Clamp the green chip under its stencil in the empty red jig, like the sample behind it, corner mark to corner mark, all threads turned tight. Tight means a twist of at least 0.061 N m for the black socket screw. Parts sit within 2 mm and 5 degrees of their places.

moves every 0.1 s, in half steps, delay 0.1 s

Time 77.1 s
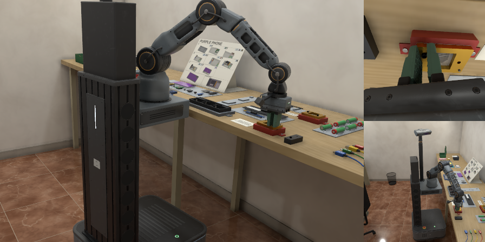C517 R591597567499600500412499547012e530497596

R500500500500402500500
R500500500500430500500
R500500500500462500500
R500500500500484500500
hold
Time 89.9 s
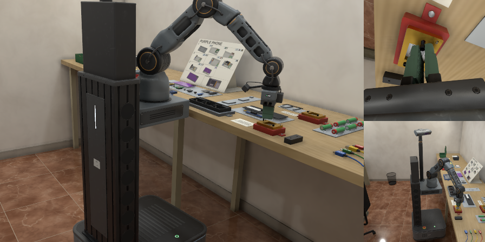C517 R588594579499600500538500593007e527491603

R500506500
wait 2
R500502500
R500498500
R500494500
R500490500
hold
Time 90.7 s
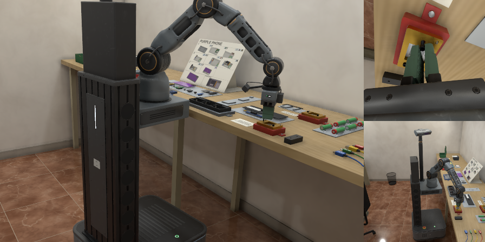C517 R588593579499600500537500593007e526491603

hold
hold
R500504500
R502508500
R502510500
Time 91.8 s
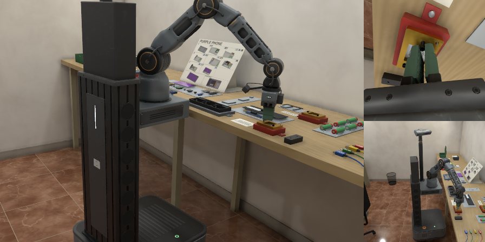C517 R588595579499600500537500593007e527492603

R500514500500508500500
R497512497500544500500
R494504491500582500500
R489500490500602500500
R488500493500608500500
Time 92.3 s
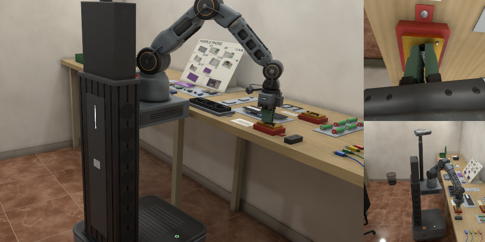C517 R588596578499600500577500564007e527492602

R486500495500608500500
R487500497500608500500
R485500500500608500500
R486500502500608500500
R486500503500608500500
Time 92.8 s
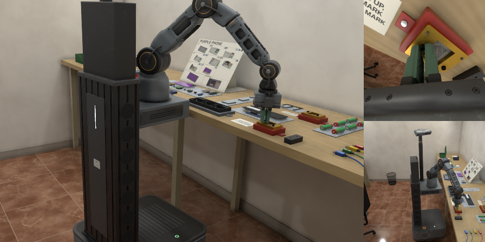C517 R584596577499600500596500472007e526491601

R487500507500608500500
R490500509500608502500
R492500510500608502500
R495500512500608500500
R497500511500602500500
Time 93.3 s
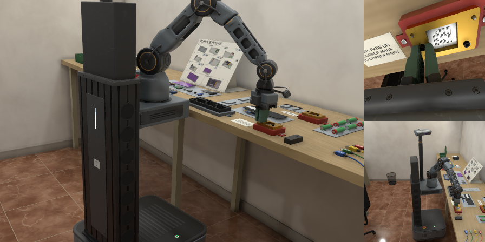C517 R582596579499600500531500405007e524489603

R498500509500580500500
R500500506500552500510
R499500502500526500505
hold
hold
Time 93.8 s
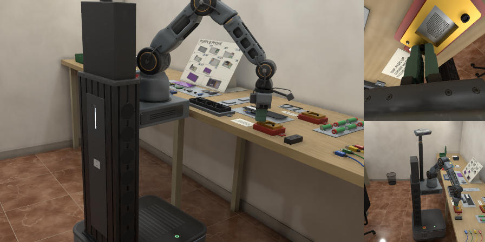C517 R582596581499600500488500401007e524489603

R500500498500500500500
hold
R500500500500492500500
R501500496500452500500
R502500491500410500500
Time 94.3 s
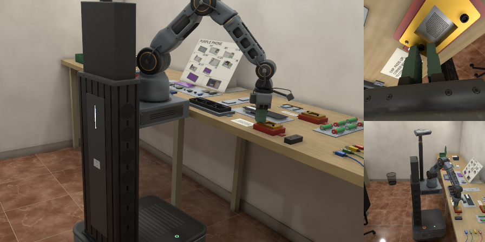C517 R582596580499600500502500400012e524489603

R505500486500388500500
R507500486500382500500
R510500489500382500500
R510502491500382500500
R511502495500382500500
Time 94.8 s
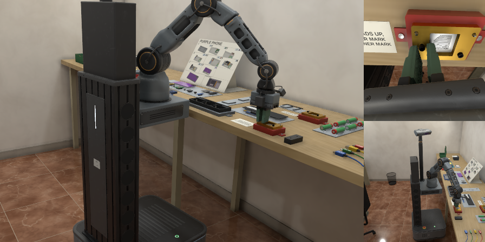C517 R584597577499600500587501451012e525490602

R514500497500382500500
R515498500500384500500
R513500503500384502500
R512500505500382500500
R512500507500388500500
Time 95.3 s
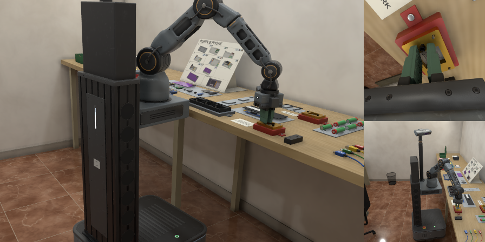C517 R587597578499600500585501552012e527492601

R508500506500414500500
R505500505500446500488
R500500502500474500500
hold
R500500500
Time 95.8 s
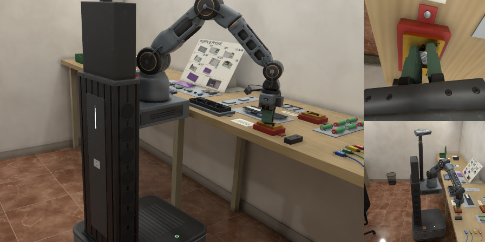C517 R588597579499600500554500584012e528492602

R500500500500500500500
hold
R500500498500508500500
R497500495500548500500
R491500490500590500500
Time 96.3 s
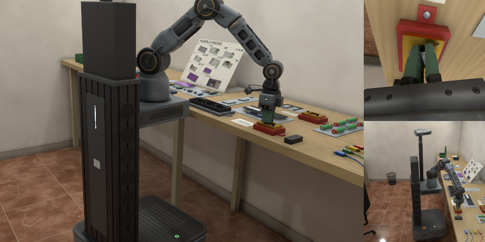C517 R588597578499600500565500576007e528492602

R487500491500612500500
R486500493500616500500
R484500496500618500500
R485500498500618500500
R484500502500618500500
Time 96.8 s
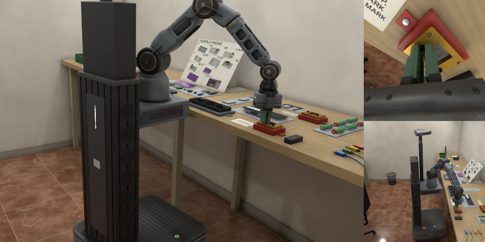C517 R585597577499600500599501483007e526491601

R485500506500618500500
R487500507500618502500
R488500509500616502500
R491500513500616500500
R493500512500612500500
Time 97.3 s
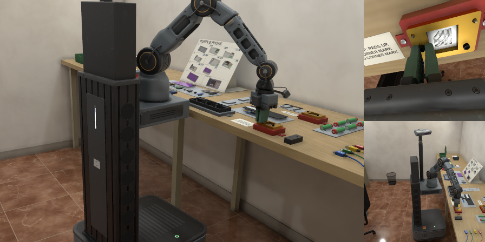C517 R582597579499600500534500406007e524489602

R496498509500586502500
R498498507500556502500
R497498503500528500500
hold
hold
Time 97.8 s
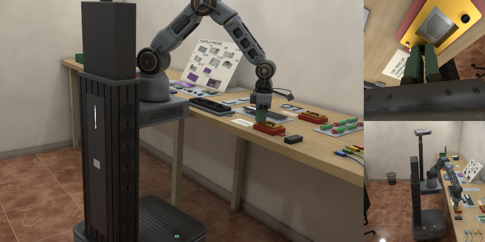C517 R582597581499600500488500401007e524489603

R498498500500500502510
R498498500500498502505
hold
hold
R500500498500492500500
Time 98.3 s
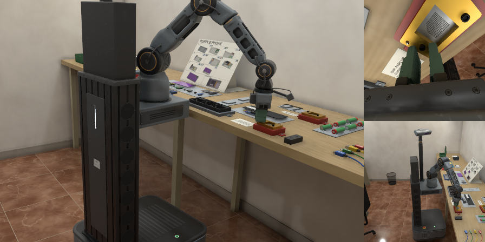C517 R582597581499600500489500401015e524489603

R500502494500454500500
R501500489500410500500
R503500487500388500500
R507500486500384500500
R509500487500382500500
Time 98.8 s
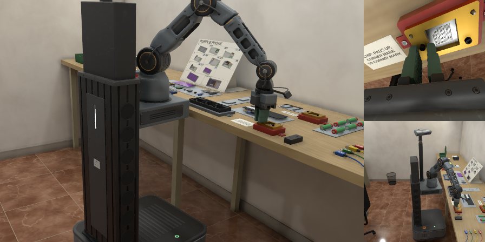C517 R582597578499600500559501419012e525490602

R510500491500382500500
R511500495500382500500
R514500497500382500500
R515500500500382500500
R515500502500382500500
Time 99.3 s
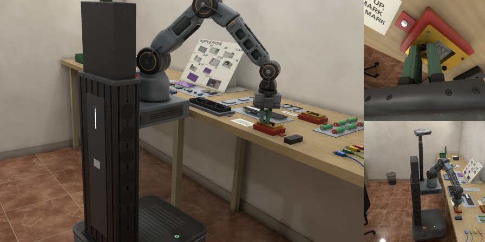C517 R586597577499600500599501512012e526491601

R514500505500382500500
R512500507500388500500
R508500506500416500500
R505500505500446500488
R501500504500474500500
